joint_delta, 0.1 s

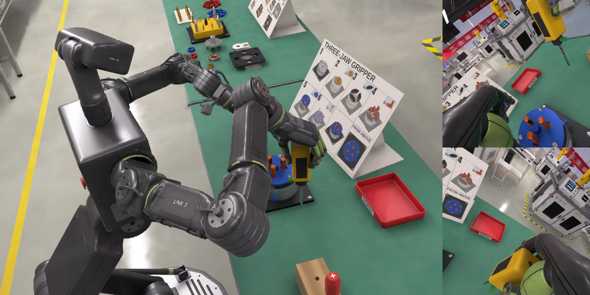R joints 137 66 -107 124 -96 95 -103, 410 -301 295, 0 0 -100, 91 -41 0, 36, tips 15 21 124, 21 72 126, 4 71 125, -12 64 122, -28 67 109. L joints 81 21 -71 119 51 -77 56, 422 -75 198, 13 -17 -98, -75 62 -20, 64, tips 15 7 124, 15 -100 125, 6 -44 74, -10 -40 66, -22 -40 59. Torso joints 362. Base. Camera -37 -978 1003, 27 73 -63, 89 -44 -12

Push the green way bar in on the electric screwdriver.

R473382514462517514625485t504540485i499474492m501487496r500500500l500501500 L490542520539520561431499t500501500i500498500m500500500r500500500l500500499 B500500500
